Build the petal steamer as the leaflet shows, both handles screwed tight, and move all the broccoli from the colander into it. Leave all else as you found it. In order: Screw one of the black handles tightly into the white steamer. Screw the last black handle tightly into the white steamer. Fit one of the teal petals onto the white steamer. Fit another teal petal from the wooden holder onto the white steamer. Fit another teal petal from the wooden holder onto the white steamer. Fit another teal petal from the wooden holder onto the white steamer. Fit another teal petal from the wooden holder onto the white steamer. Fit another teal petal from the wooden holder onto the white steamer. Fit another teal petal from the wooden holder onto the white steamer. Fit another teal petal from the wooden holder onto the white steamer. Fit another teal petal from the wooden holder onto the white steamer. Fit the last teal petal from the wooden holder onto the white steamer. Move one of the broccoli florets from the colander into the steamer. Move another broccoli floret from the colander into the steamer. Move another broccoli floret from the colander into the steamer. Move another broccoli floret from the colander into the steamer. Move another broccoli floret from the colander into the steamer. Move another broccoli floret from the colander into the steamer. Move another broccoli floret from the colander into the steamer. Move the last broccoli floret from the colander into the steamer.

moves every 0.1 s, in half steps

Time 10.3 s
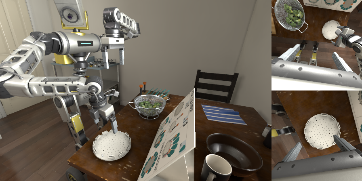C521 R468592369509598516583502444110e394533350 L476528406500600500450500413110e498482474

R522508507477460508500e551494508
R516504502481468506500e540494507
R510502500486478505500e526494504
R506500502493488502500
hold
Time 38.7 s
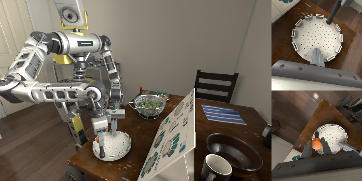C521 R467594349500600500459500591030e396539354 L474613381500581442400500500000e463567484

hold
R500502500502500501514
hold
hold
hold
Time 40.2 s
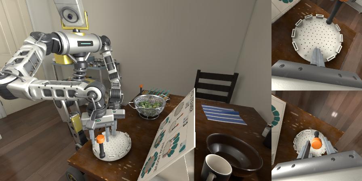C521 R467594349499600500407500463044e396534351 L474613381500581442400500500000e463567484

R501502498500390500500
R500502500502388501500
R500502500503388500500
R501502498501388498500e500484493
R501502498500388500500
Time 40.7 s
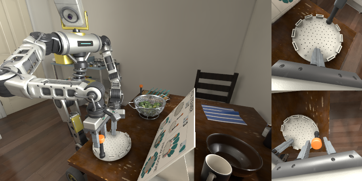C521 R467595349500600500474500403044e396531350 L474613381500581442400500500000e463567484

R501500498500388500500
R500500500500388500500
R500500500500388500500
R501502498502388501500
R501502498502388501500
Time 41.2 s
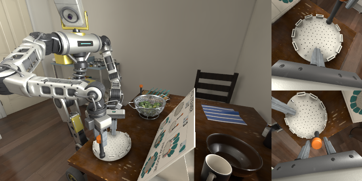C521 R467595349499600500578501437044e396529349 L474613381500581442400500500000e463567484

R500502500500388500500e501486496
R501500498501388498500
R500500497501388498500
R501502498500388500500
R500502500500388500500
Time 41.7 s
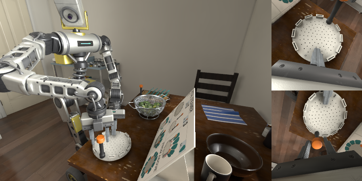C521 R467595349500600500593500536044e396527349 L474613381500581442400500500000e463567484

R502502501500388500500
R501500498500392500500
R501500498502408501500
R500500500502428501500e504490498
R500502500500458500500
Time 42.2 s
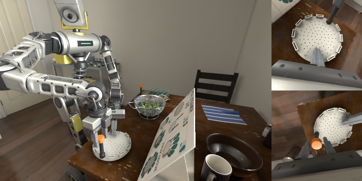C521 R467594349499600500536500593044e397525348 L474613381500581442400500500000e463567484

hold
hold
hold
R501502498500500500460
R501502498500500500460
R500500500500500500461
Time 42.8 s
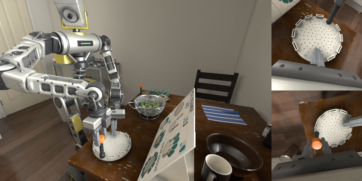C521 R467595349499600500534501594030e397525348 L474613381500581442400500500000e463567484

hold
R500500500502516501500
R500500500502542501500
R500500500500570500500
R500500500500594500500
